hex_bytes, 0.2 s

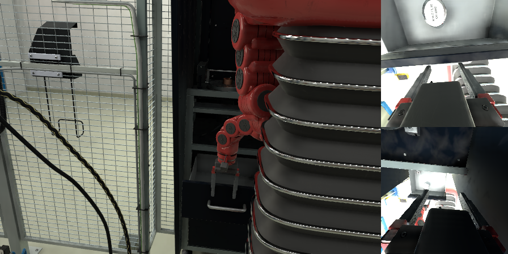R 348 234 1229, 0 100 0, 99 0 -14, 80. L 151 634 977, -1 100 -5, 99 0 -13, 70. Camera 771, 1 35 94, 100 -4 0

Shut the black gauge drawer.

8008008008008008000008B88087FA7FD845800209
